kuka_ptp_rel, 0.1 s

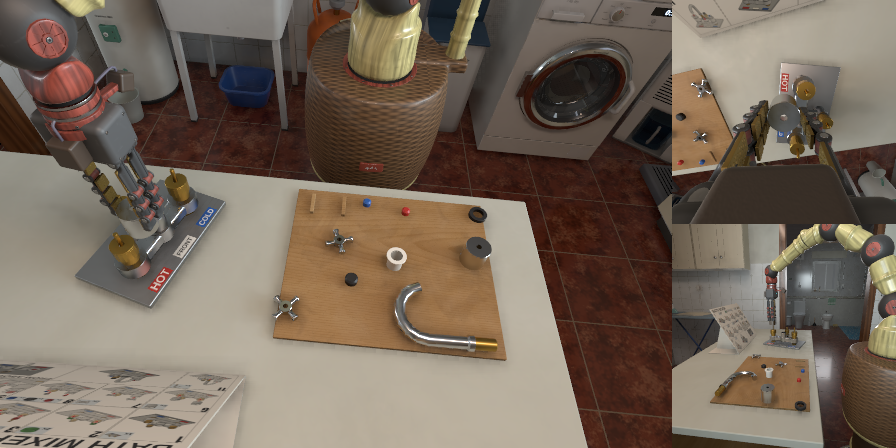R joints 36 26 22 71 0 63 -25, 580 -391 198, -1 1 -100, -19 -98 -1, 46. Torso joints 205. Camera 952 -96 686, -60 1 -80, -5 100 5

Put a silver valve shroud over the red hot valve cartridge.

PTP_REL {A1 0.79, A2 1.53, A3 -0.78, A4 -1.82, A5 -0.02, A6 1.06, A7 -0.78}
GRIP(38.4)
